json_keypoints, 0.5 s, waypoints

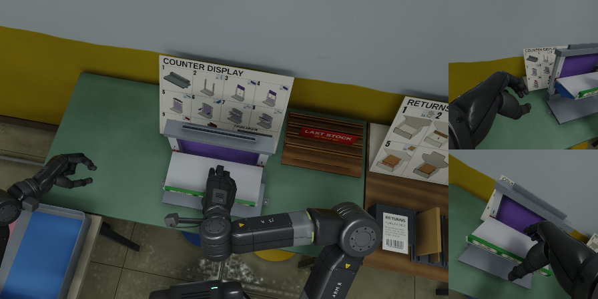R 473 -14 234, 24 13 -96, 95 -22 21, 96, tips 15 -11 123, 21 104 125, 4 104 126, -12 95 124, -28 89 109. L 526 317 235, 10 -65 -75, -96 14 -24, 19, tips 15 -30 124, 24 -63 125, 6 -64 125, -10 -40 66, -21 -39 59. Base. Camera 224 -32 1163, 37 -2 -93, -2 -100 2
{"right": {"points": [444.6, -29.4, 349.2, 418.0, -1.3, 221.7, 528.6, -26.7, 245.8], "thumb": [14.8, -11.1, 123.4], "index": [21.0, 104.2, 124.7], "middle": [4.2, 104.3, 126.1], "ring": [-12.1, 95.1, 123.6], "little": [-28.0, 88.8, 109.0]}, "left": {"points": [514.8, 395.5, 324.7, 507.6, 319.8, 229.9, 545.1, 314.4, 239.4], "thumb": [14.8, -29.7, 124.4], "index": [24.1, -63.5, 125.4], "middle": [6.2, -64.1, 125.2], "ring": [-9.9, -40.3, 66.0], "little": [-21.0, -38.9, 59.4]}, "base": [0.0, 0.0, 0.000]}

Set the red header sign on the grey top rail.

{"right": {"points": [428.4, -36.2, 355.3, 409.2, -10.7, 229.2, 505.1, -32.6, 250.3], "thumb": [14.8, -0.8, 124.6], "index": [20.8, 92.6, 125.6], "middle": [3.8, 94.4, 125.7], "ring": [-12.2, 93.4, 121.5], "little": [-27.4, 90.9, 108.7]}, "left": {"points": [514.8, 395.5, 325.3, 507.6, 319.9, 230.4, 545.0, 314.4, 239.8], "thumb": [14.8, -29.2, 124.0], "index": [24.1, -63.4, 125.4], "middle": [6.2, -64.1, 125.3], "ring": [-10.0, -40.4, 65.7], "little": [-20.6, -38.9, 59.5]}, "base": [0.0, 0.1, 0.000]}
